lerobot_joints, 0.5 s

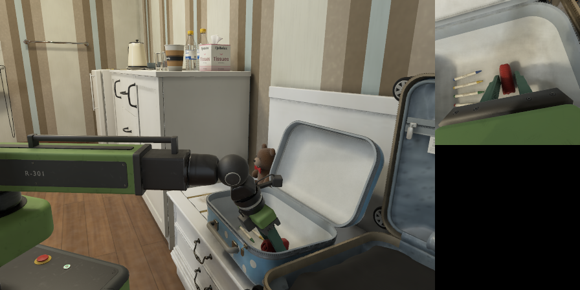R joints 73 75 15 -64 -31, 308 -662 41, 35 -36 -87, -72 -69 0, 38. Torso joints 141. Camera -396 -753 484, 91 33 -25, 34 -94 0
{"j1.pos": 73.4, "j2.pos": 74.7, "j3.pos": 14.8, "j4.pos": -63.7, "j5.pos": -30.9, "grip.pos": 35, "t1.pos": 141.0}

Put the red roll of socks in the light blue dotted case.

{"j1.pos": 73.4, "j2.pos": 74.7, "j3.pos": 14.8, "j4.pos": -63.7, "j5.pos": -30.9, "grip.pos": 62, "t1.pos": 140.6}
